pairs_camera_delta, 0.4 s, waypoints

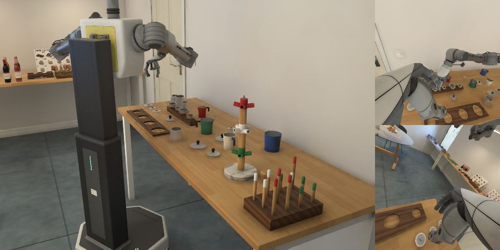R -241 -346 2370, 0 95 32, -90 -14 42, 55, tips 13 15 134, 25 86 135, 7 86 135, -11 43 71. L -451 -540 2310, 31 91 -28, -88 16 -46, 56, tips 13 -15 134, 25 -87 135, 7 -87 136, -11 -44 71. Base. Camera 731, -1 -95 -33

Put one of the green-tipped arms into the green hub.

R: position x=-1 y=+0 z=-1 rotation rx=+0.0 ry=+0.0 rz=-0.1 thumb thumb_x=+0 thumb_y=-1 thumb_z=+0 ring ring_x=+0 ring_y=+0 ring_z=+0 | L: position x=-1 y=+0 z=+0 rotation rx=+0.0 ry=+0.0 rz=-0.1 grip=+1 thumb thumb_x=+0 thumb_y=+1 thumb_z=+0 index index_x=+0 index_y=+0 index_z=+0 middle middle_x=+0 middle_y=+0 middle_z=+0 ring ring_x=+0 ring_y=+0 ring_z=+0 | base forward=-44 left=-50 turn_left=-9.0
